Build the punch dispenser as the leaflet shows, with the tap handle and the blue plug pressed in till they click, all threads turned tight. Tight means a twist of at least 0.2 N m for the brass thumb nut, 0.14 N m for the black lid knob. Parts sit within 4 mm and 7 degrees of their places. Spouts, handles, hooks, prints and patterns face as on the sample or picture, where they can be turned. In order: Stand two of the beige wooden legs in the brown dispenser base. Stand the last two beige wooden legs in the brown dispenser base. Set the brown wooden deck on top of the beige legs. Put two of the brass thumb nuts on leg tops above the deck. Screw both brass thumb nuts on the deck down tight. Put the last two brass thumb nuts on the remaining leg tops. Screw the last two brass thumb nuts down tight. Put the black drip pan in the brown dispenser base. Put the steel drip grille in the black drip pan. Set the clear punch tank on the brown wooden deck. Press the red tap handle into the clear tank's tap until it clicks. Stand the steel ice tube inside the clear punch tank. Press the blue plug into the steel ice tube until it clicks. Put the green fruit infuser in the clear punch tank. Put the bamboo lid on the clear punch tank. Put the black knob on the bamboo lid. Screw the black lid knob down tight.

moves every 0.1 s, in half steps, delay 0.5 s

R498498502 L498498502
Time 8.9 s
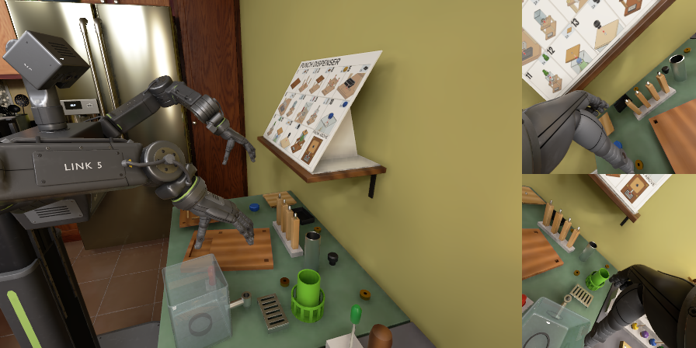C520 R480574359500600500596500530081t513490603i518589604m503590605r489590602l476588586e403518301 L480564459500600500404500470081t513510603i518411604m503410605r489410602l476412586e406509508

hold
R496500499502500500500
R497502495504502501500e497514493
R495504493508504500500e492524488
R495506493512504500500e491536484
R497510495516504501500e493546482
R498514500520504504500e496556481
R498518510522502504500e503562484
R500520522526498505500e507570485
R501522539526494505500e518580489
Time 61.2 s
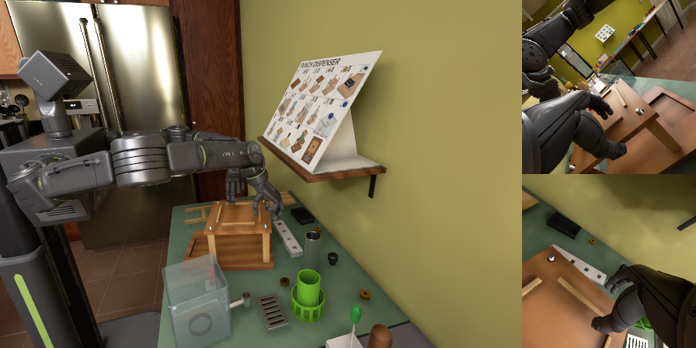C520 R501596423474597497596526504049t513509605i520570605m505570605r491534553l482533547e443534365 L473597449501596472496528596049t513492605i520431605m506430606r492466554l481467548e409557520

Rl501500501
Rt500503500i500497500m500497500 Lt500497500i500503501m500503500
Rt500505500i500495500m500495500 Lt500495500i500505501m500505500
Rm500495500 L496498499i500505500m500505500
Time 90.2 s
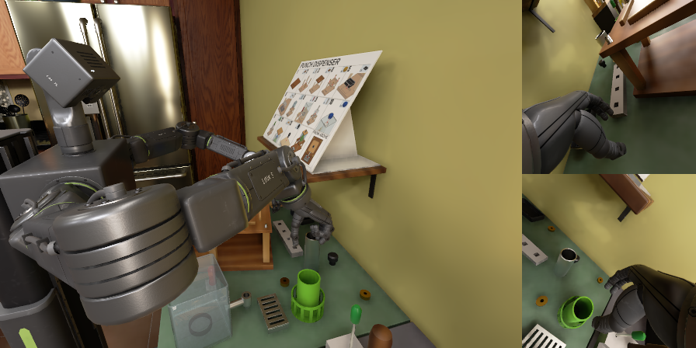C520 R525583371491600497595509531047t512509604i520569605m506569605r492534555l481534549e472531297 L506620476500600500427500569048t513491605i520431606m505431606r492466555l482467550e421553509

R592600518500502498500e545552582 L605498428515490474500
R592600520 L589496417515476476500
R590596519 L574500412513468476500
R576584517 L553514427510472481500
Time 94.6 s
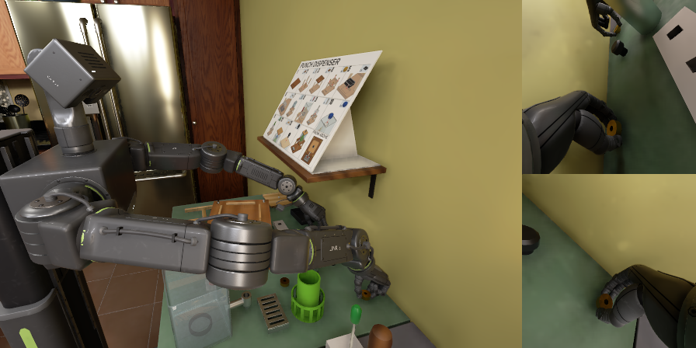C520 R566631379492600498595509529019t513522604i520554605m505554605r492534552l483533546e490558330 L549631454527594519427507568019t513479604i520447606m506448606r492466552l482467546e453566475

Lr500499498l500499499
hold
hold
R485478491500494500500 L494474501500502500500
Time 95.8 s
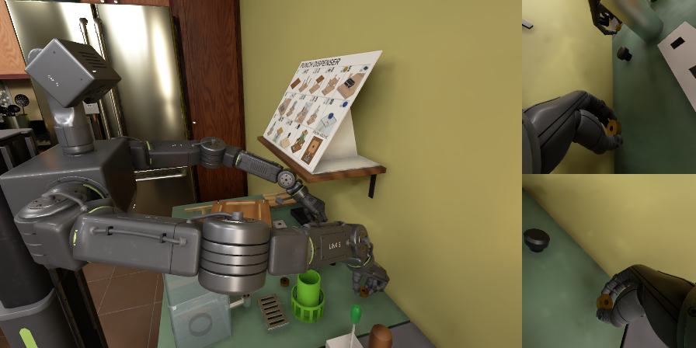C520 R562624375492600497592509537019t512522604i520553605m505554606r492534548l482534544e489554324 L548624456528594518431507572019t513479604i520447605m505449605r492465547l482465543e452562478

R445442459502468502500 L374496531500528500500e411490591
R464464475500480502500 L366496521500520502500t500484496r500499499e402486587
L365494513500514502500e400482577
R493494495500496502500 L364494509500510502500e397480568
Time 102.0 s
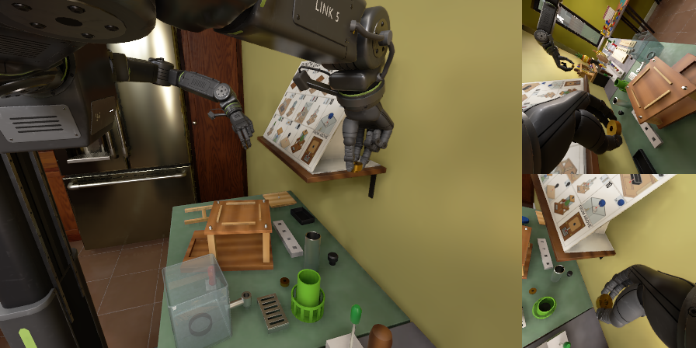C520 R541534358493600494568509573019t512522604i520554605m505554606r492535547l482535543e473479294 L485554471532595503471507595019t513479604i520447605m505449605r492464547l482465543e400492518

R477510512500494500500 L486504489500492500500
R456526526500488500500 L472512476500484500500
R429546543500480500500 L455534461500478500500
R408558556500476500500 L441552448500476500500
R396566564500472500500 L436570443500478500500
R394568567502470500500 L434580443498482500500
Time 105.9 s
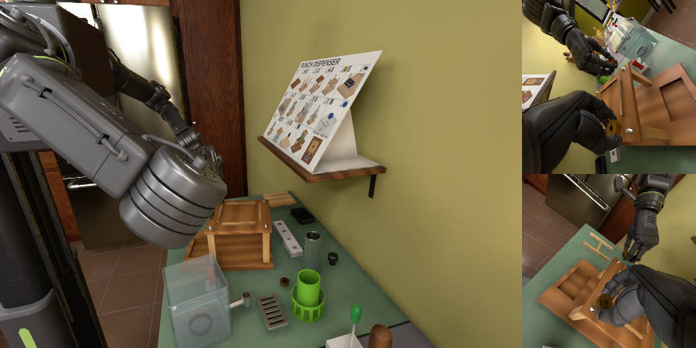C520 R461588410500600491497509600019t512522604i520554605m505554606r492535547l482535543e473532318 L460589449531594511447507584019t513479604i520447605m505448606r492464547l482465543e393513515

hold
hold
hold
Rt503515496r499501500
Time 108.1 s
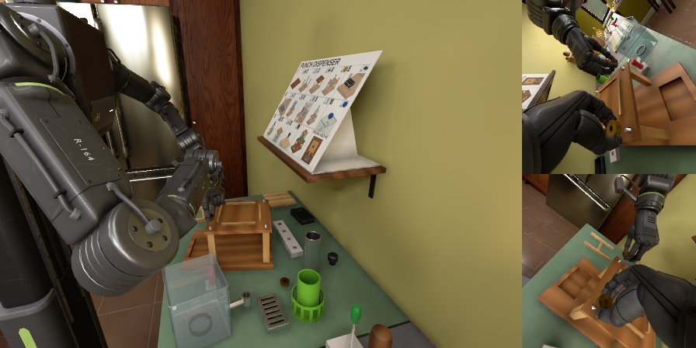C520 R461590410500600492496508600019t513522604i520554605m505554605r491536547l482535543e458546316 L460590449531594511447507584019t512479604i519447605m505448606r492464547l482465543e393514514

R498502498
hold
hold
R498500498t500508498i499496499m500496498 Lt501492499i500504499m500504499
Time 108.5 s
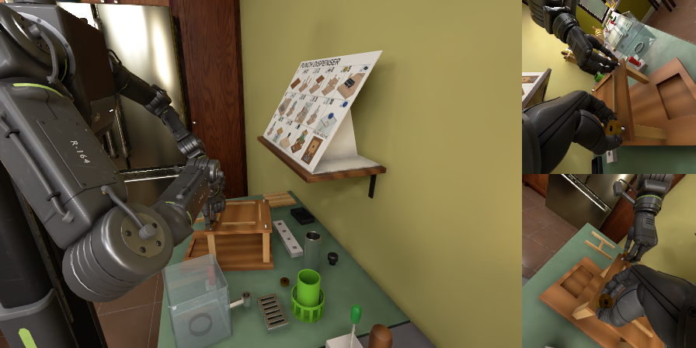C520 R461595409499600493496507600019t513522604i520554605m505554605r491536547l482535543e456547315 L461595449532594511447508584019t512479604i519447605m505448606r492464547l482465543e393517513

R498498498t500501500i500500501m500500501 Lt500501500i500501500m500501500
Rt500499500i500501500m500501500 Li500499500m500499500
R498496498500498500500t500498500i500502500m500501500 Lt500501500i500498500m500498500
R498486498500486500500i500502499m500502499 Lt500502500i500498500m500498500
R496476497500470500500t500497500i500503500m500503500 L498496498500500502500t500503500i500497500m500497500
R496478497500436500500t500493500i500509500m500510500r500500501l500499503 L498482498497500514500t500508500i500491500m500489499r500501503l500501502
R496486497500406500500t500494500i500508500m500508500r500498505 L500470498497500526500t500505500l501502503
R498494498500386498500t500496500r500499504l500498505 L502470498495500536500t500503500r500502506l500502504
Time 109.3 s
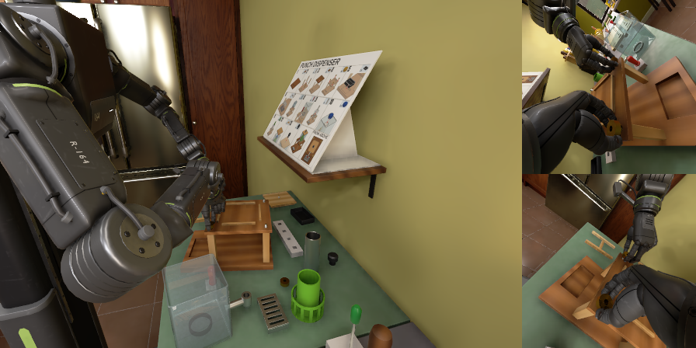C520 R461595409499600494496506600022t513521605i520555606m505555606r491536547l482535543e456547315 L460596449532594511447508584021t512481604i520446606m505447606r492464547l482465543e393518513

R498496500500376500500t500499500l500500503e566458570 L504482499496500540500l500501502
R496496499500374500500r500498503l500500502e578438584 L504492499496500542500r500500503l500500502e581444493
R496496499500372500500r500498503l501500501e588416596 L504496499496494540500r500500503
R498496498500372500500l501500501e585398608 L502496500494470529500r500500502
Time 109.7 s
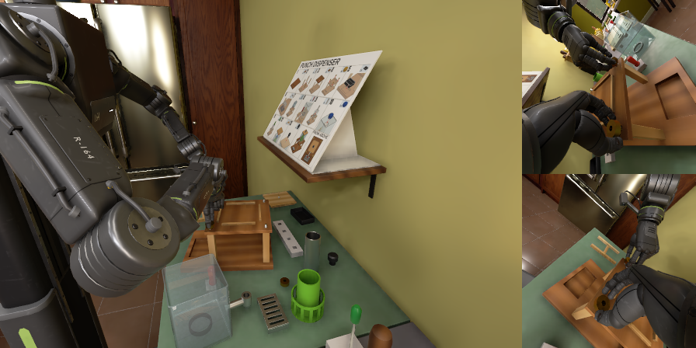C520 R461593409500600493480507598029t513518605i520559606m505559606r491536547l482535543e460544316 L460595449529595511447507584029t512484604i520442606m505443606r492464547l482465543e394517513

R501498496500372500500e573392620 L498498500497440518500l500500501
R499496494500374498500r500501501l500500501e557388631 L496498499499410508500r500500501l500500501
R499498494500374498500e537388635 L498498502500388500500l500500501
R501498494498374498500e516404631 L502496502501372496500l501500502
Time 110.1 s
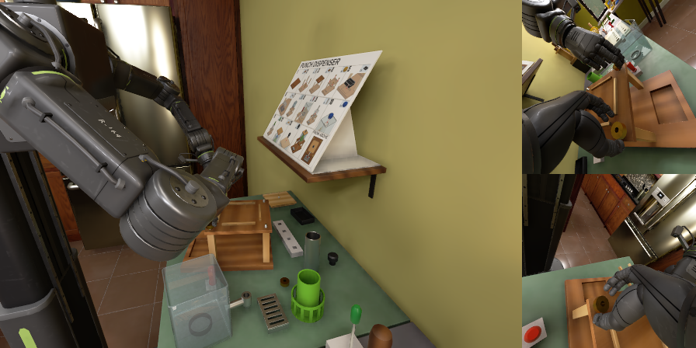C520 R461592409505600495423507564038t513514605i520565605m505565605r491534552l481534547e471537325 L460592449509599509446497584039t512487604i520436606m505435605r492466553l482467547e405508514

R505498493498380498500l500500501e500422618 L504496503501366496500
R505498495498414500500r500500501e493452582 L504496501501370496500
R503498494498452500500 L502496498501382496500
Rl501499500 L500496498501416496500
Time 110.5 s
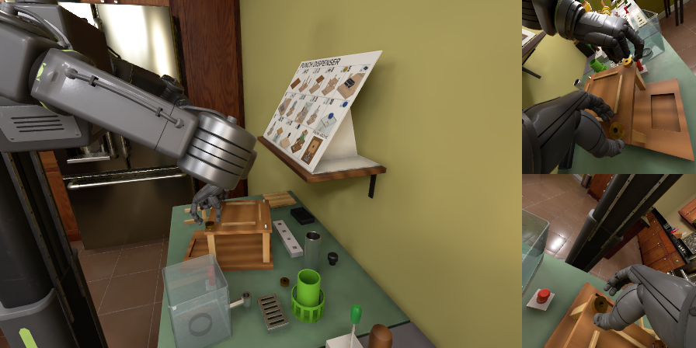C520 R460592409508600501400508496038t513514605i520565605m505565605r491533554l482534548e484520344 L460592449492600506426490567039t512487604i520436606m505435605r492466555l482467548e406510513

hold
hold
hold
L498500498
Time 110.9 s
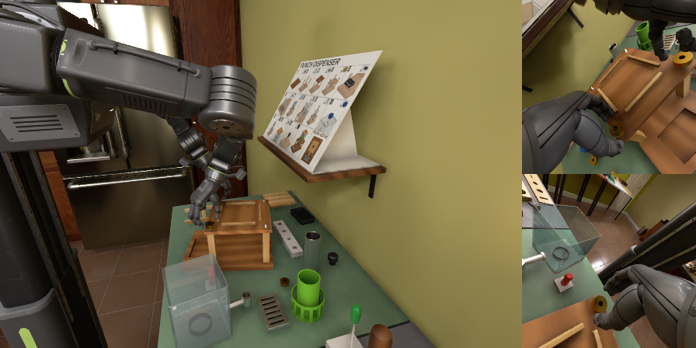C520 R461592409507600506424509435038t513514605i520565605m505565605r491534555l482534550e486507363 L460592449490599500401490501039t512487604i520436606m505435605r492466555l483467550e401522509

hold
R498508498t500506500i500494500m500494500 L498508498t500494500i500506500m500505500
R498522498502500500500t500512500i500489500m500489500 L498524498502500500500t500489500i500512500m500511500
R496526497t500510500i500491500 L498528498t500488500m500512500
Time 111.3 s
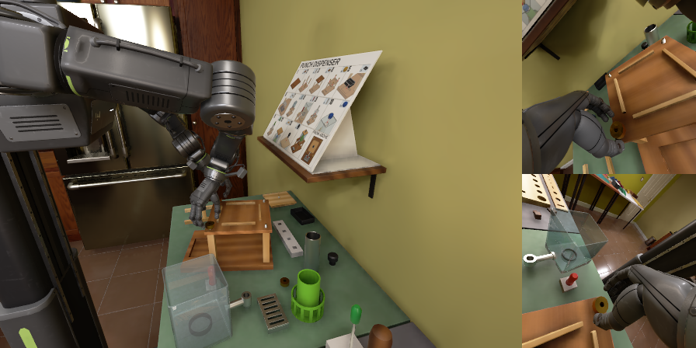C520 R461592408506600506430509429038t513514605i520565605m505565605r491533556l482533550e486505365 L460592449492600496407491465039t512487604i520436606m505435605r492466555l483467550e402528506

Rt500506499i499497499m500497499r500500499 Lt500494500i500506500m500505500
Rt501511497i499496499m500496498r500500498l500501498 L498506500t501500500
R498502498500502500500t501518494i499493498m500494497r500500497l500500498 L498500500t501493498i499505498m500501499r500500499l500500499
R498500498500524500500t501518494m500493497 L498500500500512500500t502485495i499509497m500506497r500500497l500500498
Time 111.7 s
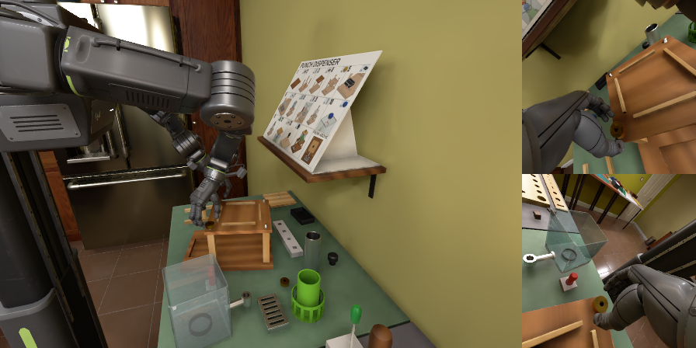C520 R461592409506600506430509429037t513515605i520564605m505564605r491533556l482533550e485506365 L460592450492600497407491465037t512486604i520437606m505436605r492466555l483467550e402528505

R498500500500564500500t501518494i499491497m499491497r500500498l501500498e511504463 L498498498500532500500t502480494i499511497m500508497e499478516
R498500500500602500500r500500498 L499498496500560500500l500500498
R498500500500622500500r500500498l501501498e513522409 L499498494500588500500i498512497m500507498r500500498l500500498
R498500500500630500500i499492498r500500498l500500498 L497498495500604500500i498512496r500500498
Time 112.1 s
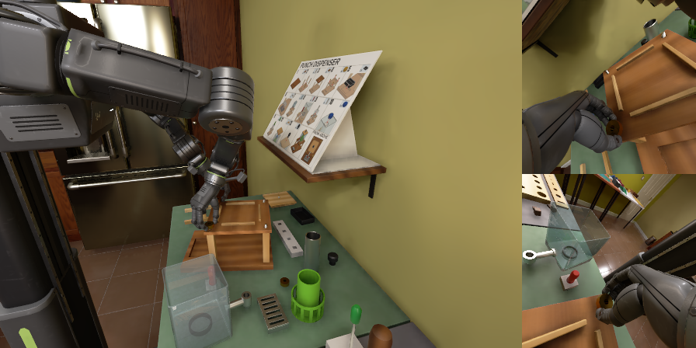C520 R461595409506600507430509429021t513522604i520556605m505556605r491533555l482533549e485508365 L460595449492600497407491465022t512479605i520445606m505445605r492466555l483467550e402530504

R500500500502632500500 L497498495500608500500r500500498l501500498
R500500500502630500500r500500498l500500498e505502409 L496498497500602500500t502481494r500500498e520440522
R502500500502624500500 L498498498498592500500
R502498498502614500500 L498498498498580500500r500500498l500500498
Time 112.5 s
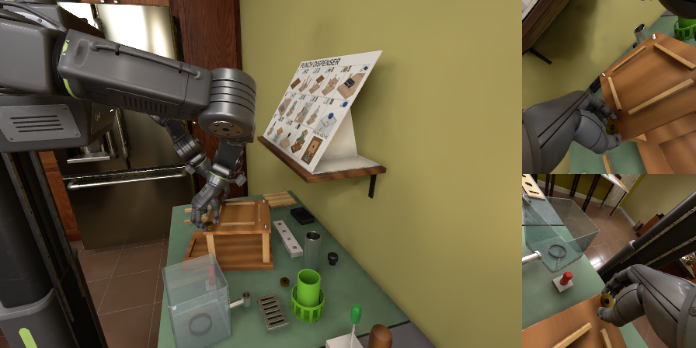C520 R461595409508600504413509452018t512524604i520554605m505556605r492533552l482533547e486509361 L460595449491600498402491480019t512477604i521445606m505446604r492466553l482467548e402527507

R502500498502604500500t503517495r500501498l500501499e506474458 L498498498498572500500
R500500498502598500500 L498498498500564500500
R496500499502594502500e493512454 L498498498500558500500r499499499l500499499
R496500499502590502500 L498500500502558500500e561448487
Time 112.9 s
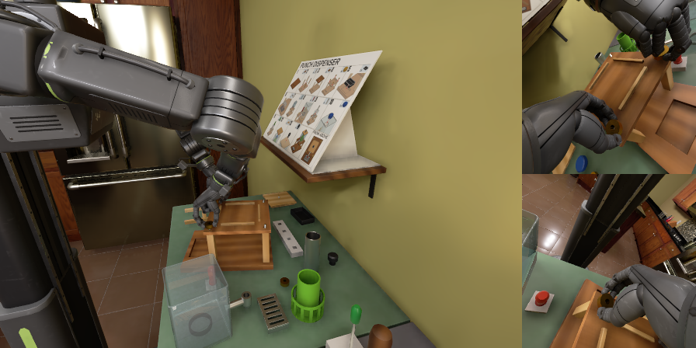C520 R461595409509600497404510524018t512524604i520554605m505556605r492533550l482533545e488511345 L460595449492600504408491538019t512478604i521446606m505447604r492466550l483467546e402518511

R498500500502588500500 L500500500502562500500e552464485
R500500498502588498500 L500500500502566500500
R502500498503590496500 L498498498500568500500t503481494r500499499l500499499
R504500499501594496500 L496498497500574500500
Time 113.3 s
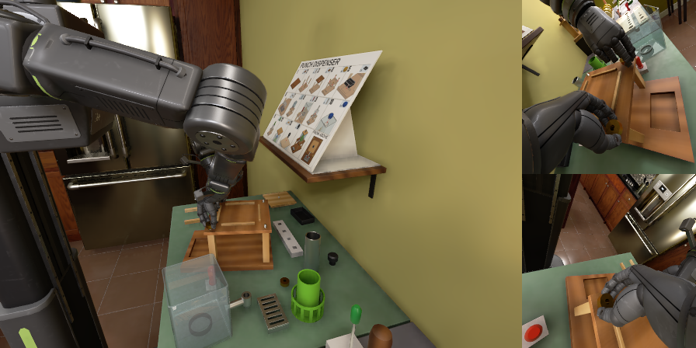C520 R461595409507599492437510577019t512524604i521554605m505556605r492534548l482534543e488508336 L460595449494600507433491574019t512478604i521446606m505447604r492466549l483467544e409509512

R504500501500602498500 L495498495498584500500
R504500499500612498500t503518494i498493498r500501499l500501500e440584493 L494500497498600502500
R504500499500622498500e446578516 L496500497500614502500
R503498496501606496500 L496498497500624500500
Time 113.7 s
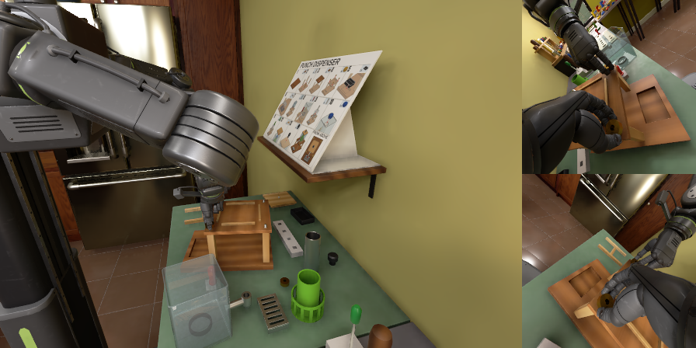C520 R461595409500600491482509598018t512524604i520554605m505556605r492534548l482534543e484517326 L460596449497600509462490592019t512478604i521446606m505447604r491465548l482466543e417502510

R502498498501570496500 L496498497500630500500e569512446
Rr500501500 L498500500500632500500
L498500500500632500500e575490437
L498498500502608500500
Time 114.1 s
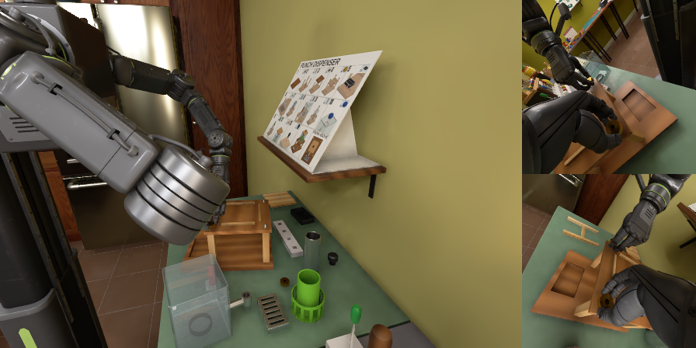C520 R461595409496600492537510592019t512524604i520554605m505556605r492534548l482535543e474532320 L460596449501600510508490599019t513478604i521446606m505447604r492465547l482465542e421505507

L500498500502568500500
L500498500502532500500
hold
hold
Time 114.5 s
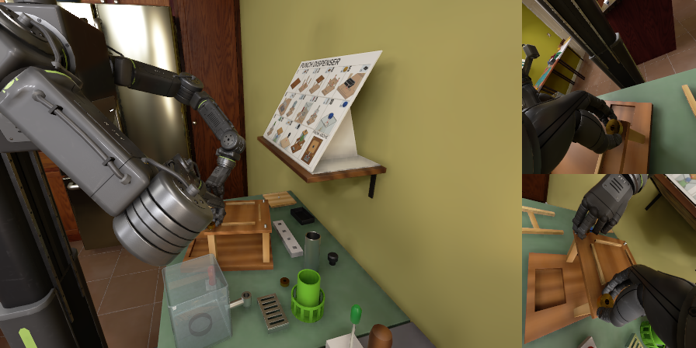C520 R462595409493600495575509566019t513524604i520554605m505556605r492535547l482535543e468540323 L460596449507600506572491569019t513478604i521446606m505447604r492465547l482465542e431507500

hold
Rt502514496i499494498m500494498 L498500498t501485496i498509497m500504498
R498500498t500505499i500498499m500498499 Lt500495499i499503499m500501499
Rt500499500i500501500m500501500 Lt500501500i500499500m500499500
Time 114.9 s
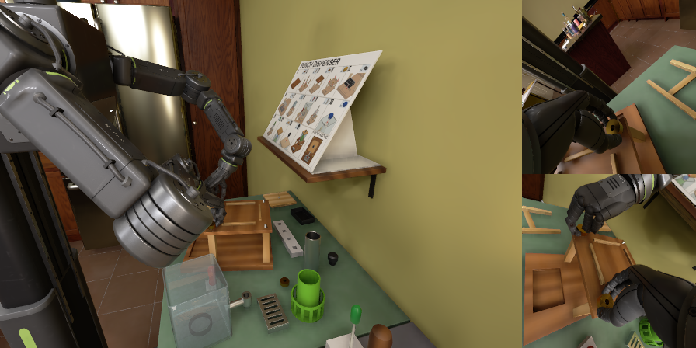C520 R462595409494600495576508565019t513524604i520554605m505556605r492536547l482535543e468540323 L460596449508600502596491528019t513478604i521446606m505447605r492465547l482465542e439505493

R498498498500498500500t500499500i500501500m500501500 L498496498500498500500t500501500i500499500m500499500
R500486498500488500500t500498500i500502500m500502500 L498486502500486500500t500502500i500498500m500498500
R500474498500470500500t500498500i500502500m500502500 L497474504500468500500t500502500i500498500m500498500
R500476500500434500500t500494500i500506500m500505500r500499501l500499501e540444481 L497476504500436500500t500505500i500493500m500494500r500500501l500501501e467486536
R498486502500400500500t500492500i500507500m500506500r500498503e552422481 L498486502500404500500t500506500i500492500m500492501r500502503e453492546
R496494501500378500500t500494500r500499505l500499502e563404492 L498494500500382500500i499494500m500492501r500501505l500501504e441496552
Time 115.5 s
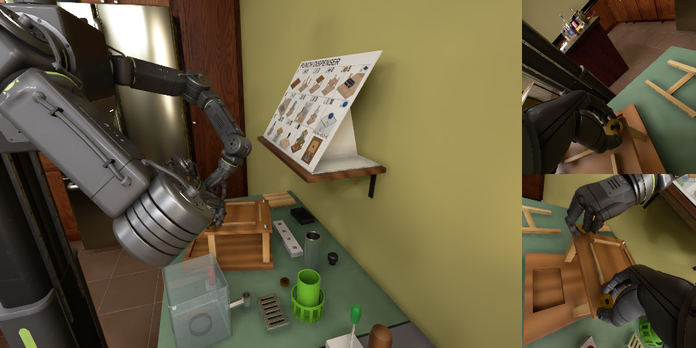C520 R462595409494600495576508565021t512522604i520556605m505557605r492536547l482535543e468540323 L460596449508600503596491527022t513479604i521444606m505446605r492465547l482465542e439505493

R496496499502370502500r500499504l501499505 L500498500500374500500r500501503l500501503
R496496499502368502500m501501500 L500498500500370498500m500498500r500500502l501501505e433492550
R498496498502368502500r500500502l500500503 L500498500498370498500r500500502
R502496498502374500500r500500502l500500501 L500498498498378498500l501500503
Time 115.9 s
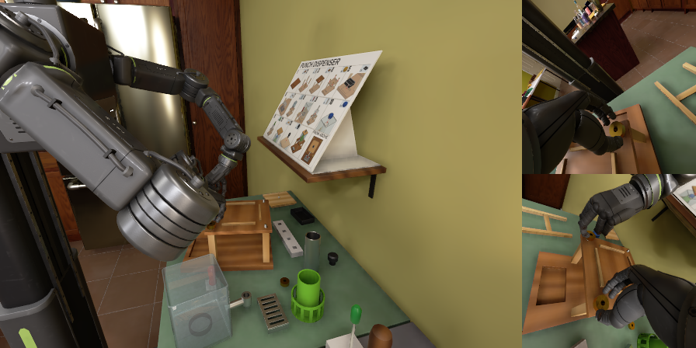C520 R462592409495600493559509581029t512519604i520560605m505561605r492535548l482535544e471536322 L460592449508600505587491548029t513482604i521440606m505442605r492465548l482465543e436504496

R509496498502380498500l500500501 L500498498498388498500r500500502e447494531
R508496500502380498500r500500502l500499502 L498498498498394498500r500500502l500500501e446506526
R502496500502374500500l500500501 L497498495496396499500
R496496499501368504500l500499501 L497496493496398499500r500500502
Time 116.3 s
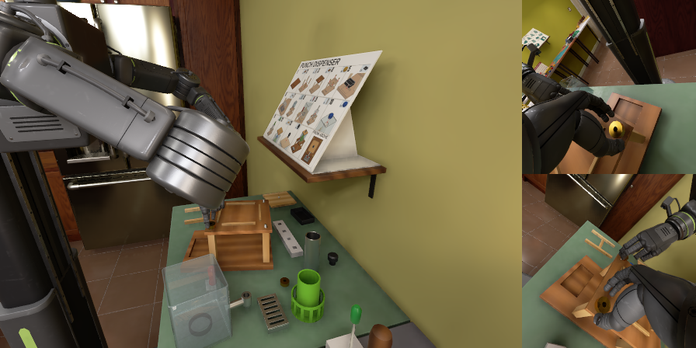C520 R461592409501600491488509599037t512514604i520564605m505564605r492534552l482534548e481520323 L460592449503599510534490594038t513486604i520436606m506436605r492466552l482467547e426503505

R494496499501366504500 L499496496496402497500
R494496497500364502500e490514586 L500498498498396498500
R496498497500364500500 L504498503501386496500
R498498498500364500500e486494597 L503498505501376496500
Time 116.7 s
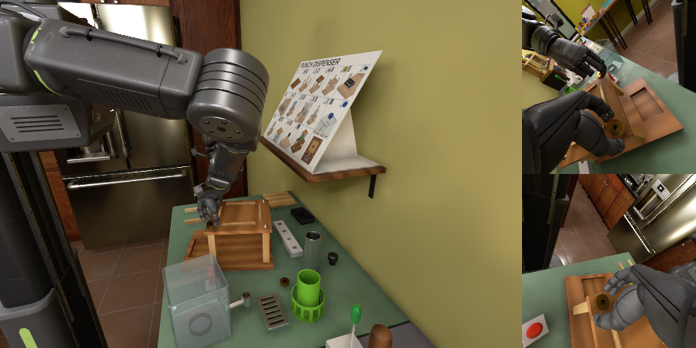C520 R462592409508599494426510567038t512514604i520564605m506564605r492534554l482533550e489504337 L460592450497599511469489595038t513486604i520436606m506436605r492466554l482467549e417501510

R500498498498366500500e484484597 L504498503501372496500
R501498496498396500500 L502498502501374496500e504566468
R501498496498438498500 L500498500501380496500
L500498498503408496500
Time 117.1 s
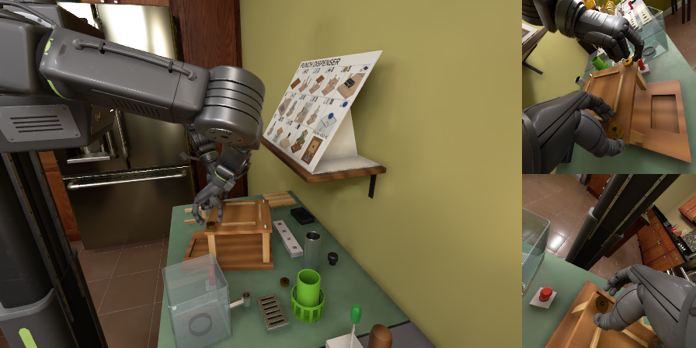C520 R462592409509600501400509497038t512514604i520564605m506564605r492534555l482533550e488508348 L460592449492599506423490563038t513486604i520436606m506436605r492466556l482467550e406509513

L499498496502446498500
hold
hold
R498500500500500500500
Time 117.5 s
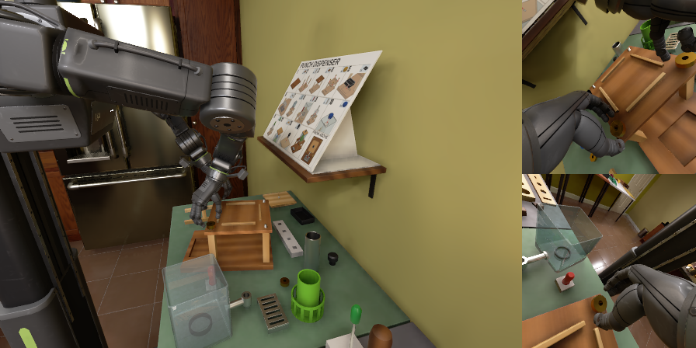C520 R462592409506600506425509434038t512514604i520564605m506564605r492534555l482533550e486507362 L460592450491600499401491497038t513486604i520436606m506436605r492466556l482467550e401521510

hold
hold
hold
hold
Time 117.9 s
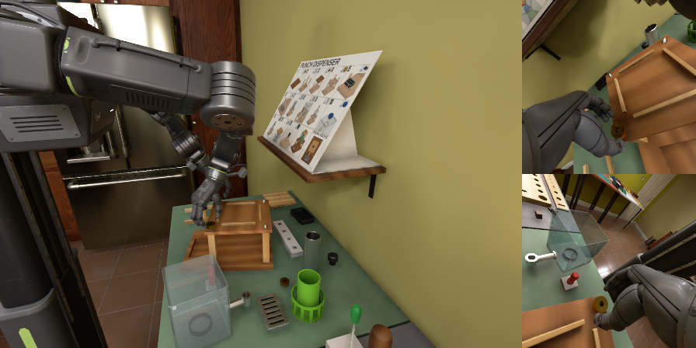C520 R462592409506600507430509429038t512514604i520564605m506564605r492534555l482533550e486506365 L460592449492600497407492465038t513486604i520436606m506436605r492466556l482467550e403527506

L499500496
hold
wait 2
R497514495t500504500i500497500m500497500 L499512494t500496500i500505500m500504500
R497528495t500510500i500491500m500491500 L499524494t500490500i500511500m500510500
